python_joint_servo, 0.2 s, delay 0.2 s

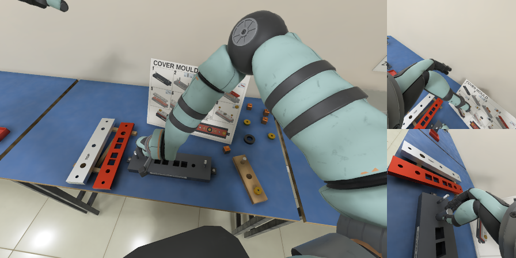R joints 114 21 -126 107 39 -48 139, 454 45 67, 7 6 -100, 86 50 9, 10, tips 14 27 104, 20 49 106, 5 50 105. L joints 107 78 -54 127 98 -87 163, 461 99 510, 41 -75 -52, -86 -51 7, 81, tips 13 10 103, 18 -89 104, 3 -89 105. Torso joints 258. Base. Head -16 45. Camera 128 -21 579, 60 -19 -78, -27 -96 3
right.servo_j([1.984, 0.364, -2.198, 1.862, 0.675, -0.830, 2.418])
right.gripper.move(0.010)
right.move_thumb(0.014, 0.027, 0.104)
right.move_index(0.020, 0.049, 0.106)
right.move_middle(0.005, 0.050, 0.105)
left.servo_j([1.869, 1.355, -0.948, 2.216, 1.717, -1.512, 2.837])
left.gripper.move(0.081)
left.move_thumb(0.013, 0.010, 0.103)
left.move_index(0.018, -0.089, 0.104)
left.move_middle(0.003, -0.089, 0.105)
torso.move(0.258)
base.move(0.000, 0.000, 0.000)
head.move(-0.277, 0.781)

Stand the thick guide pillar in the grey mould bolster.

right.servo_j([1.967, 0.357, -2.198, 1.847, 0.667, -0.830, 2.415])
right.gripper.move(0.000)
right.move_thumb(0.013, 0.044, 0.098)
right.move_index(0.018, 0.039, 0.102)
right.move_middle(0.005, 0.042, 0.101)
left.servo_j([1.867, 1.354, -0.949, 2.212, 1.714, -1.510, 2.834])
